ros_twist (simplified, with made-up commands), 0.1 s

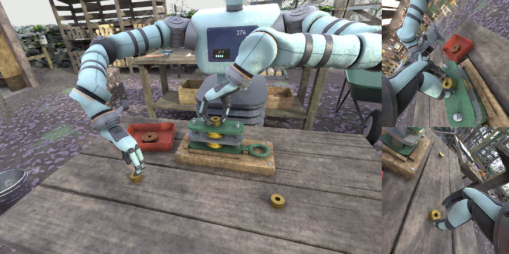R 609 -191 46, 1 0 -100, 45 89 0, 40, tips 13 13 104, 18 65 105, 4 66 105. L 468 0 122, 0 2 -100, -26 96 2, 20, tips 12 -24 104, 17 -58 105, 3 -56 105. Base. Camera 932 80 377, -82 -27 -50, -28 96 -7

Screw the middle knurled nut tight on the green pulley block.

right_twist: {linear: {x: 0.000, y: 0.000, z: 0.000}, angular: {x: 0.00, y: 0.00, z: 0.00}}
right_gripper: {position: 0.040}
right_thumb: {thumb_x: 0.000, thumb_y: 0.000, thumb_z: 0.000}
right_index: {index_x: 0.000, index_y: 0.000, index_z: 0.000}
right_middle: {middle_x: 0.000, middle_y: 0.000, middle_z: 0.000}
left_twist: {linear: {x: 0.007, y: -0.001, z: -0.001}, angular: {x: 0.01, y: 0.00, z: -2.10}}
left_gripper: {position: 0.005}
left_thumb: {thumb_x: -0.002, thumb_y: 0.013, thumb_z: 0.000}
left_index: {index_x: 0.000, index_y: 0.000, index_z: 0.000}
left_middle: {middle_x: 0.000, middle_y: 0.000, middle_z: 0.000}
cmd_vel: {linear: {x: 0.000, y: 0.000}, angular: {z: 0.00}}
